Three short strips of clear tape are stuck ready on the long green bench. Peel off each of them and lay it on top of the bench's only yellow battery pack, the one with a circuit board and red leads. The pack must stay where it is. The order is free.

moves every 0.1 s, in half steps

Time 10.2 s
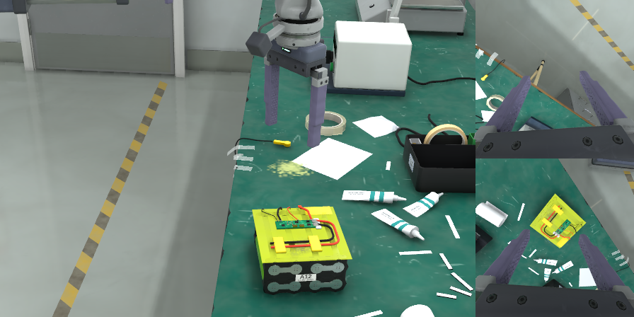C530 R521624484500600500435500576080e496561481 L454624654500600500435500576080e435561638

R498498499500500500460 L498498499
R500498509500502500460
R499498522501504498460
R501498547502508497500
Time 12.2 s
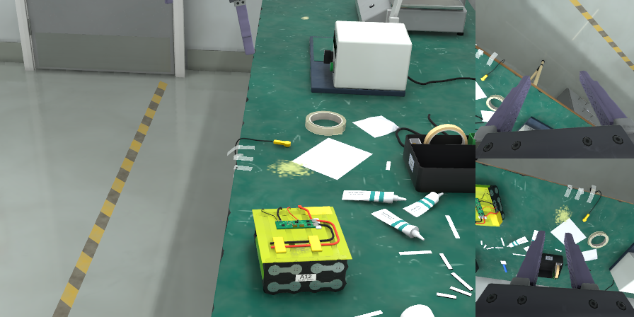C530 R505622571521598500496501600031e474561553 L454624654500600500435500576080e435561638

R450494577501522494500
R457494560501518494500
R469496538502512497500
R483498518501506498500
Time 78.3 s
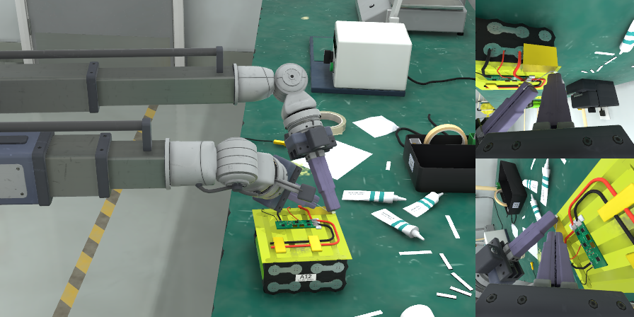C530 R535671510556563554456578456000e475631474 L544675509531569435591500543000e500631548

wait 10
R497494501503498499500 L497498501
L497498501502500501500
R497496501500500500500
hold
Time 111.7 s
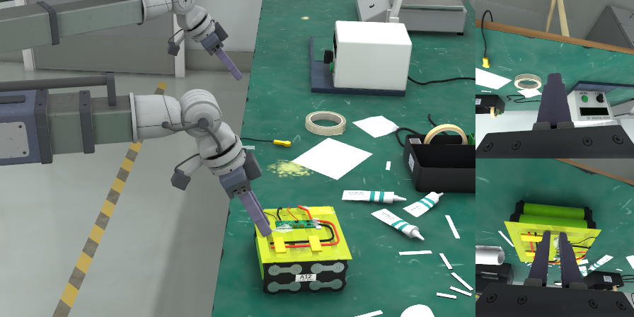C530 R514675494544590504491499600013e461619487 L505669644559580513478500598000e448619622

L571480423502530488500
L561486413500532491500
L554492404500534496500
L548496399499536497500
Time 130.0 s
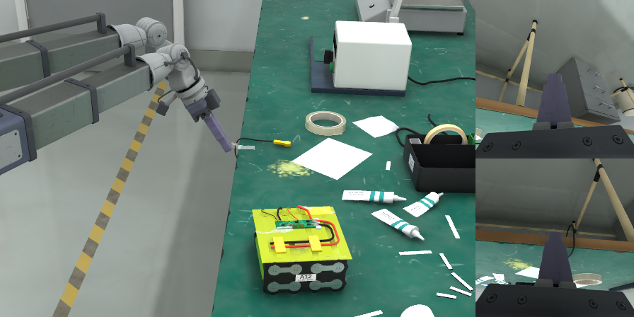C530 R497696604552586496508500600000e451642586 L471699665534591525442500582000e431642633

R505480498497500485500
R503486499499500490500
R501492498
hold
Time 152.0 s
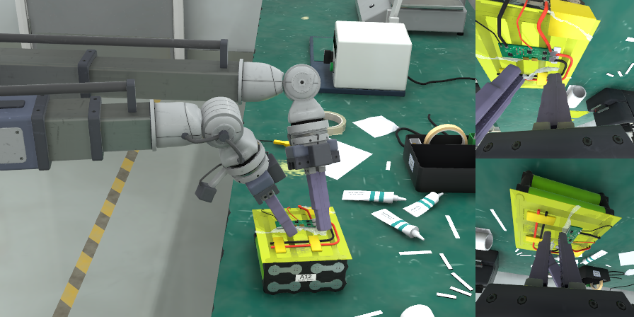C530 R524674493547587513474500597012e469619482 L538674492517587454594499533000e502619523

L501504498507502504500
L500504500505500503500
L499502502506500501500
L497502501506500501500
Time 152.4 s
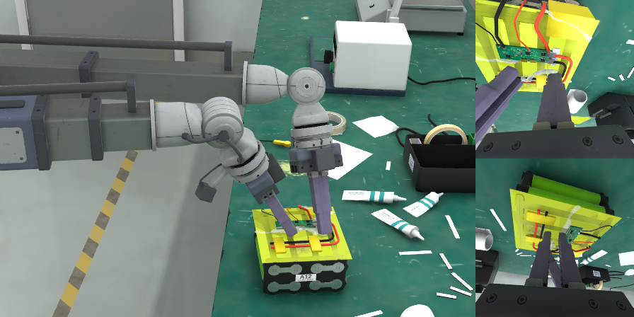C530 R524674493547587513474500597012e469619482 L538675492515590458594500533000e504619520

L497502501506500501500
L498502499506500501500
L498502499505500503500
L499496502498500499500
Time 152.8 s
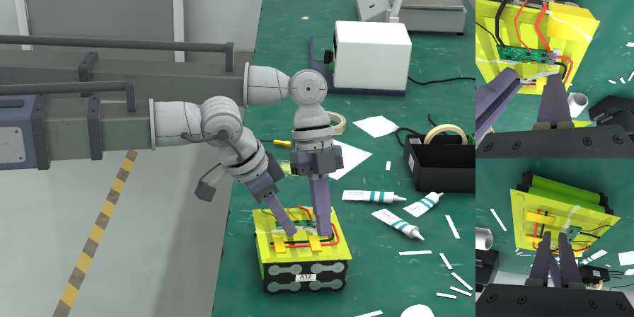C530 R524673493547587513474500597012e469619482 L538676492514591461594500533000e505619518

hold
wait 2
L498498499
hold
L498496499
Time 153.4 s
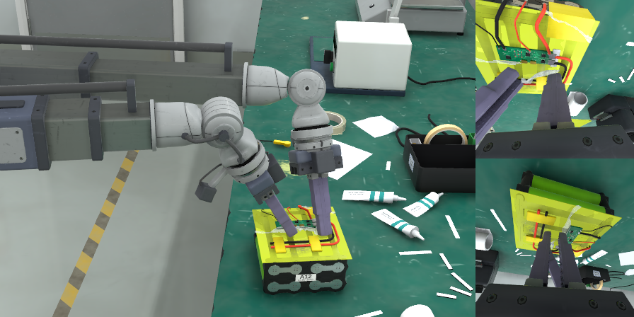C530 R524674493547587513474500597012e469619482 L538676492515591460594499533000e504619519

L498492499496500500500
L499488502491502500500
L498488503492502498500
L497490505492500498500
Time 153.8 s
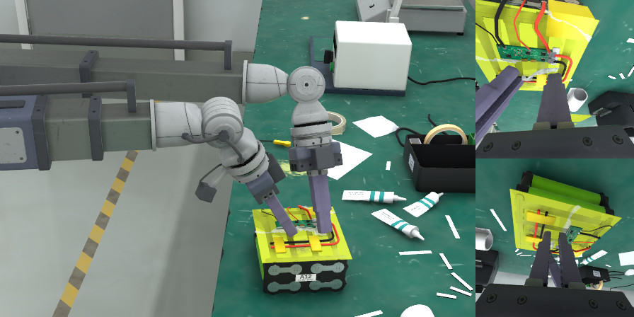C530 R524674493547587513474500597012e469619482 L538674492515588455595500532000e504619521

hold
L497496505500500500500
L498500503504500500500
L498504503506500501500
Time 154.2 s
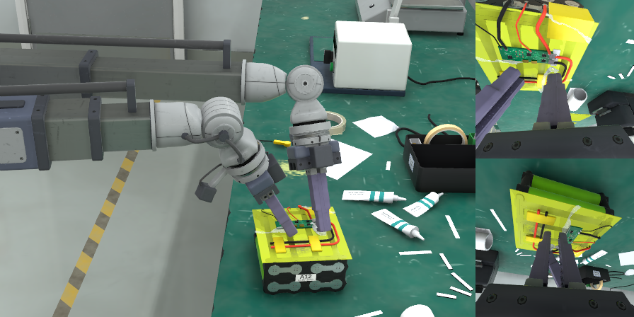C530 R524674493547587513474500597012e469619482 L538675493515588456595500533000e503619522

L497504501506500501500
L497502501505500503500
L497502501505500503500
L499502502506500501500
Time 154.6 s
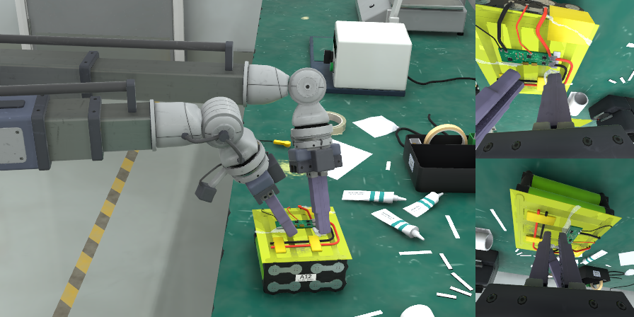C530 R524674493547587513474500597012e469619482 L538676493513591460595500533000e504619520

L498502499506500501500
L499498502500500500500
hold
hold
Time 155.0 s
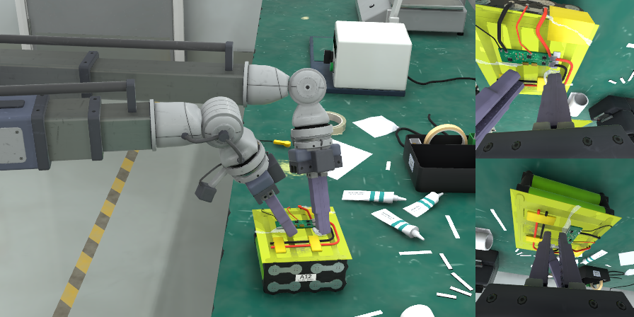C530 R524674493547587513474500597012e469619482 L538676493514591460595500533000e504619520

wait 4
L498496503
L499496506498498499500
L497496510
L498492508494500499500
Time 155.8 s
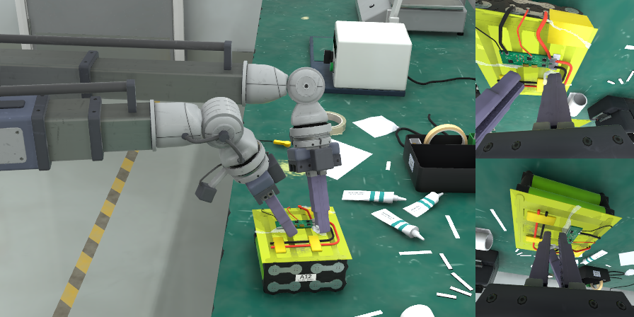C530 R524674493547587513474500597012e469619482 L538676494514590459594500533000e504619521

L500486504489500496500
L502480505485500494500
L502476508481500494500
L503472515479500493500
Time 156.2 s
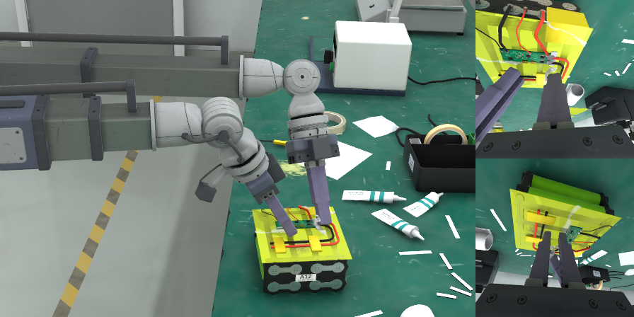C530 R524674493547587513474500597012e469619482 L538672496518584449594501533000e502619527

L500472521482500492500
L497480517489500496500
hold
hold
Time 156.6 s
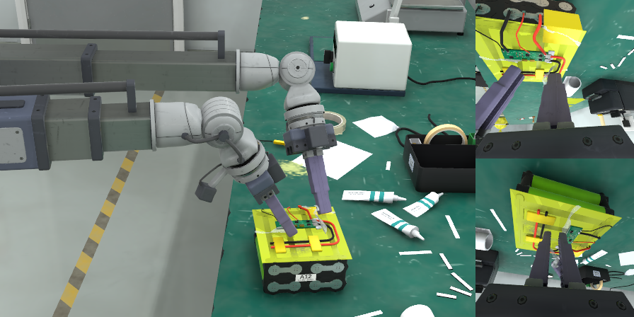C530 R524674493547587513474500597012e469619482 L538669498520580443594500533000e501619534

L499496502500500500500
hold
hold
hold
L502490508495500497500
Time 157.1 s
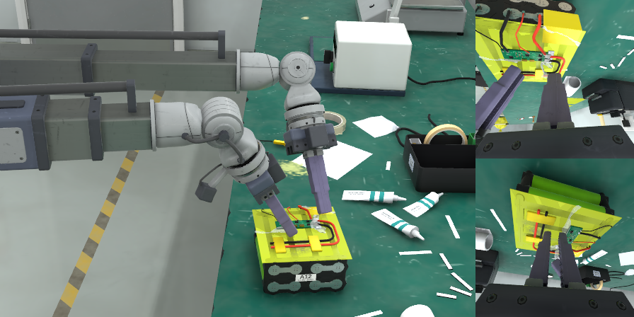C530 R524674493547587513474500597012e469619482 L539669498520579443594500533000e501619534

R499496502501500498488 L508484523491498495540
R501488503502502492500 L511482554490492494540
R501480503503504486500 L513482579490484497540
R505470503504508477500 L512488596494474499540
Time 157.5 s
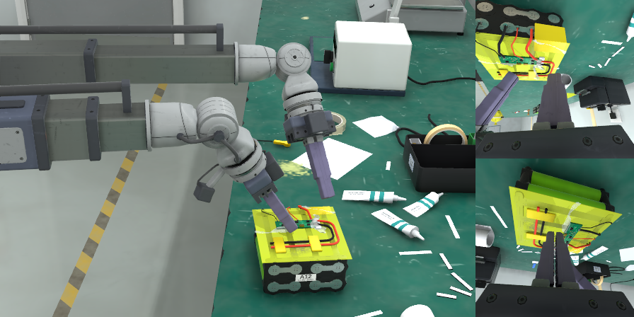C530 R524672493552584514475500597000e467619481 L541666509526575439592500539000e500619546

R514462503506510473500 L512494601498470499540
R533464507504514477500 L508496608501468498540
R551474511503518483500 L506496611500466500540
R560488511501518494500 L503498609500466500540
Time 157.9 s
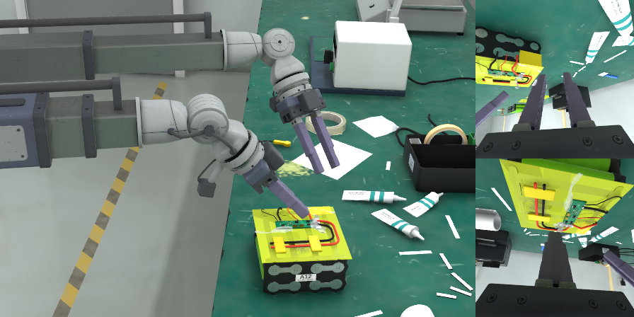C530 R531666494566574510485500599000e465619484 L543665532540574446580500560032e493619562

R559502510501516503500 L501498608500468500540
R543516506498510512500 L496498608500468500539
R524524502498506520500 L491498610500468500500
R508524502498504520500 L486496609501468498500
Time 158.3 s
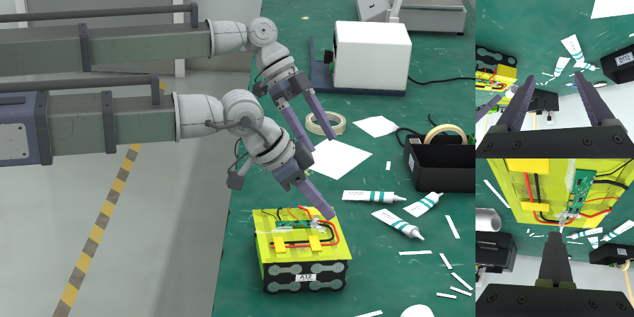C530 R541669495560580504494500600000e478619489 L543666556552574457563500577068e486619576

R499518502500500516500 L484496606501468498500
R496508500500500509500 L480498608500468500500
L478498607500470500500
L474498607500470500500
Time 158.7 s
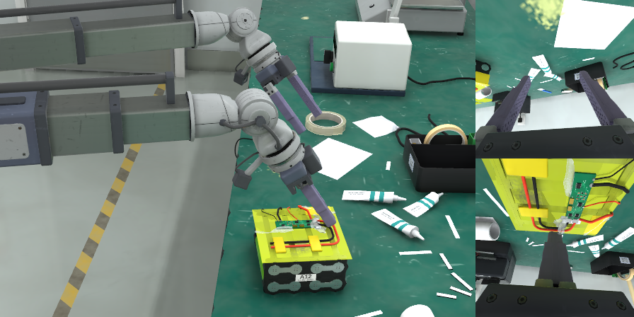C530 R541672495554584503495500600000e482619489 L539665579560574471544500590080e477619589

L471498603500470500500
L468498601502470501500
L465498599500470500500
L460498604500468500500
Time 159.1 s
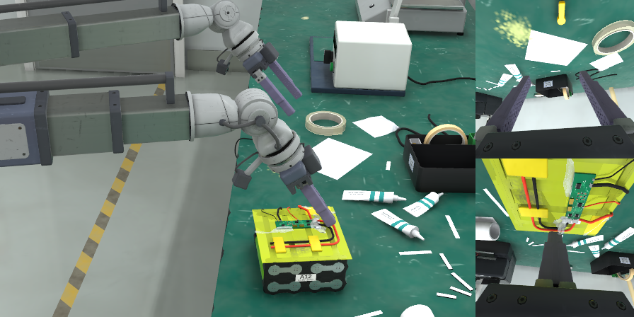C530 R541672495554584503495500600000e482619489 L532666601565574485522500598080e468619601

L455498603500468500500
L454498598500470500500
L450498596502472501500
L445500593502472501500
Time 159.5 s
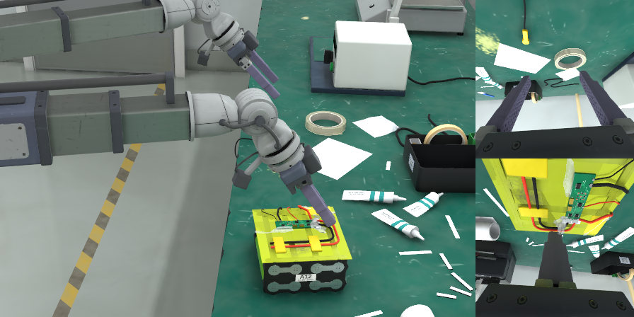C530 R541672495554584503495500600000e482619489 L523666623567574500500500600080e459619611

L438504594500470504500
L430510587500470509500
L426514578498472512500
L420516572497472514500
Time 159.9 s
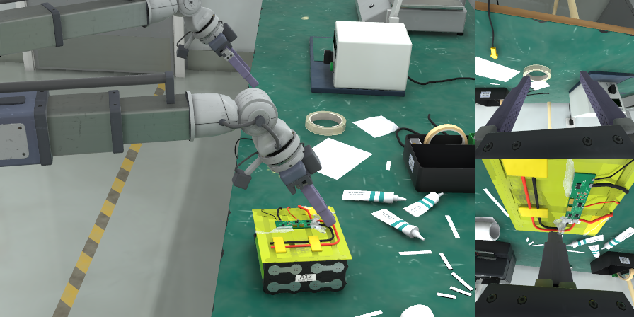C530 R541672495554584503495500600000e482619489 L508668642561578513478501598080e449619620

L415516569497472514500
L412516567497472514500
L409516563495472513500
L408516556495472513500
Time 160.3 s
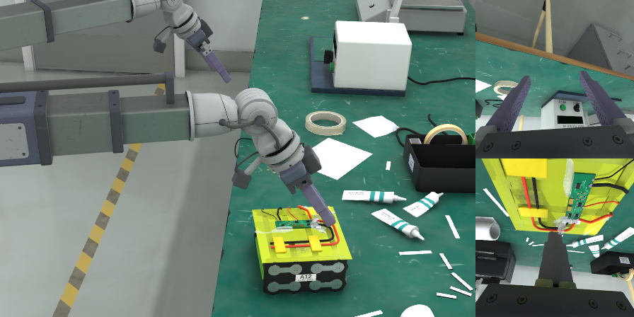C530 R541672495554584503495500600000e482619489 L490672656549584522458501591080e439619628

L407514555495472513500
L425510540494478510500
L449508526495484509500
L474502513
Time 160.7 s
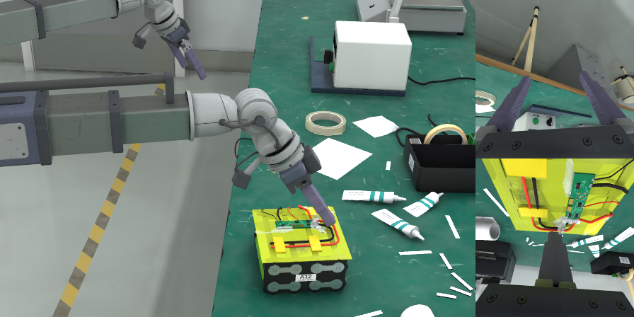C530 R541672495554584503495500600000e482619489 L473675666538589526443500582080e430619633

L491500504
hold
hold
hold
R497502498500508504500
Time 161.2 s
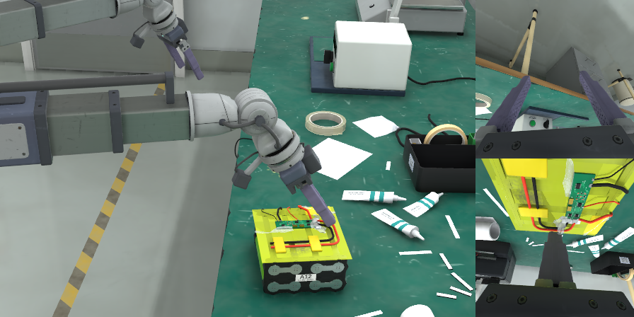C530 R541672496554584503495500600000e482619489 L472675666537589526443500582080e430619634

R492506498501514507500
R491506500501518507500
R490506497500518509500
R492508498500510509500
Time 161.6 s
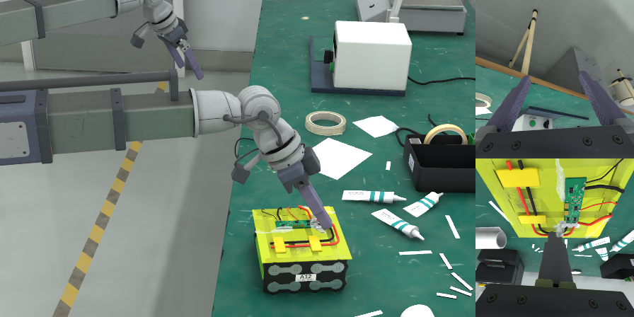C530 R539674495549587497507500600000e484619492 L472675666537589526443500582080e430619634

R496506500502504508500
R497504501501500507500
R497504501501500507500
R497504501501500507500
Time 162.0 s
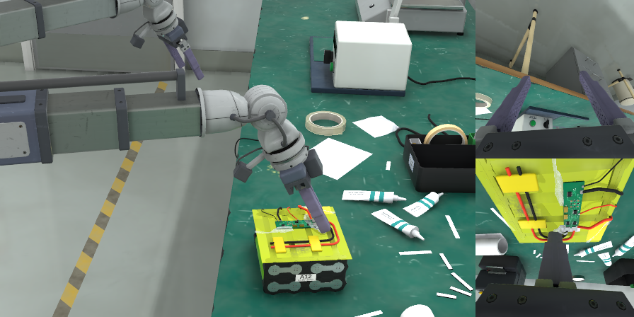C530 R539675495544590496508500600000e487619492 L473675666537589526443500582080e430619633

R498504499502500505500
R500502500502500505500
R498498499500500500500
hold
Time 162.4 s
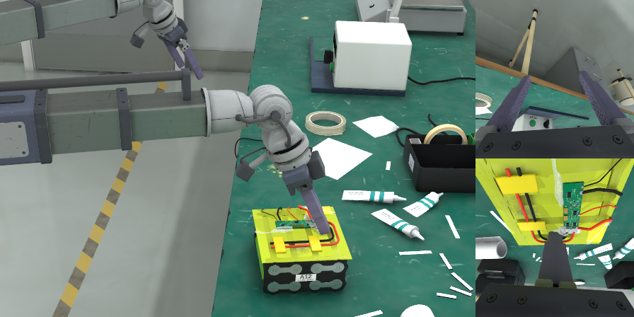C530 R539676495542591497508500600000e488619492 L472675666537589526443500582080e430619633

R500498500
hold
hold
hold
hold
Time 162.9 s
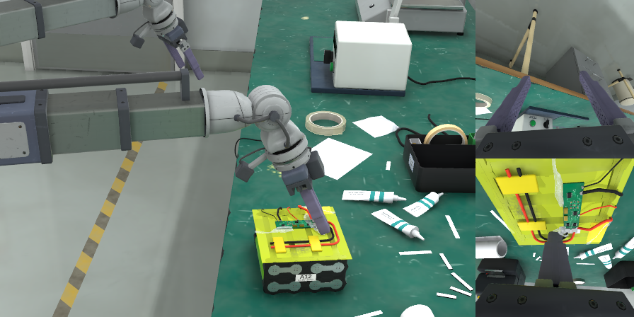C530 R539676495542591497508500600000e488619492 L472675666537589526443500582080e430619634

hold
hold
hold
R497498501498498499500
